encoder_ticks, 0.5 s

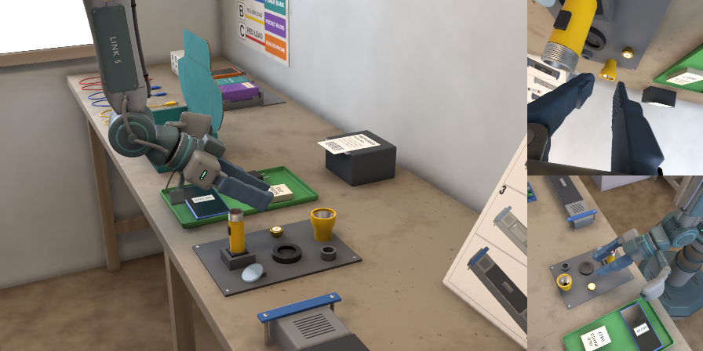R joints -9 49 127 24 -52 -3, 631 18 103, 81 -19 -55, 22 97 0, 34. Torso joints 247. Camera 209 -918 590, 38 83 -41, 90 -43 -2
1943,2600,3488,2317,1455,2019,34,247

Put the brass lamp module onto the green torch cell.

1892,2695,3345,2491,1504,1990,34,247
